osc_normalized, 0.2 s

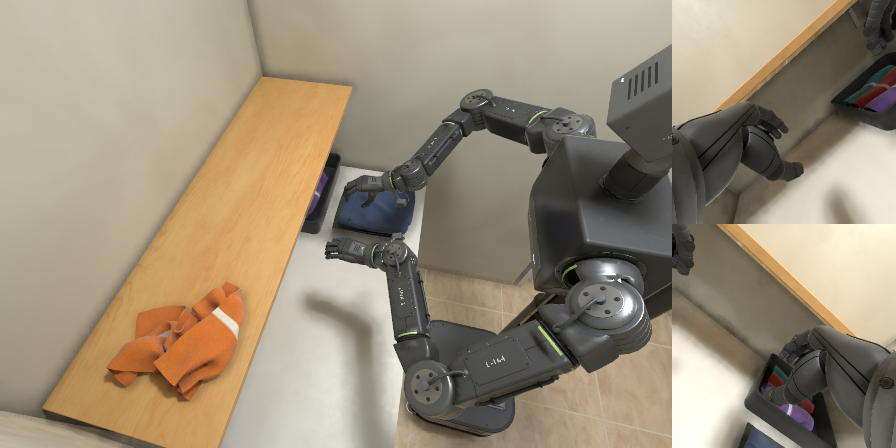R 557 -172 303, 40 9 -91, 91 6 41, 45, tips 13 11 105, 18 67 105, 3 70 105, -10 70 102, -23 71 92. L 557 23 303, 42 -13 -90, -89 12 -44, 46, tips 13 -12 104, 18 -70 105, 3 -70 105, -11 -69 102, -23 -70 92. Base. Camera 423 510 1134, 17 -57 -81, -97 -25 -3

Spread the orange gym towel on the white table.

[-0.028, 0.137, 0.159, -0.019, -0.041, 0.001, -0.08, 0.000, 0.006, -0.003, 0.000, 0.000, 0.000, 0.000, -0.006, 0.000, 0.000, -0.008, 0.000, 0.001, -0.008, 0.001, -0.016, 0.177, 0.175, 0.014, -0.047, 0.019, -0.09, -0.006, 0.047, 0.003, 0.000, 0.000, 0.000, 0.000, 0.007, 0.000, 0.000, 0.000, 0.000, 0.000, 0.000, 0.000, 0.000, 0.000, 0.000]
